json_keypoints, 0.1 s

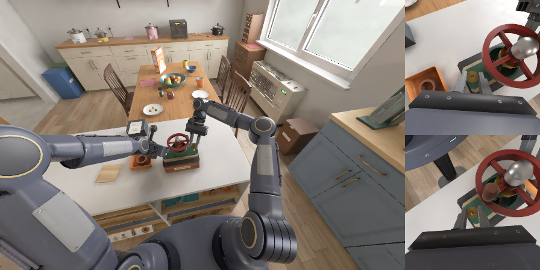R 509 -69 139, -47 30 -83, 54 84 0, 24. L 512 87 142, 47 -31 -83, -55 -84 0, 26. Base. Camera 51 -17 720, 66 -15 -73, -22 -98 0
{"right": {"points": [565.4, -105.9, 238.3, 497.0, -87.9, 138.9, 520.8, -50.8, 139.0]}, "left": {"points": [455.4, 124.1, 241.0, 499.5, 67.9, 141.9, 524.5, 106.1, 141.9]}, "base": [0.0, 0.0, 0.000]}

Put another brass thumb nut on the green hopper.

{"right": {"points": [564.5, -105.5, 235.6, 498.7, -83.3, 136.2, 517.3, -54.5, 136.3]}, "left": {"points": [454.8, 123.4, 238.3, 500.8, 71.5, 138.6, 520.6, 102.4, 138.5]}, "base": [0.1, 0.0, 0.000]}
